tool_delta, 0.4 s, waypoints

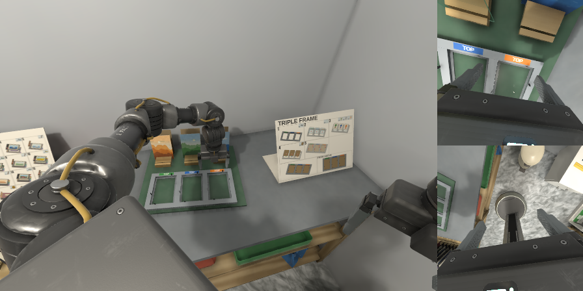R 274 323 112, 0 100 0, 74 0 -67, 110. L -22 650 598, -1 100 8, 100 0 9, 110. Head 42 41. Camera 732, 0 66 75, 100 0 0

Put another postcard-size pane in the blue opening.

R500500500500500500500 L538454462500556500500
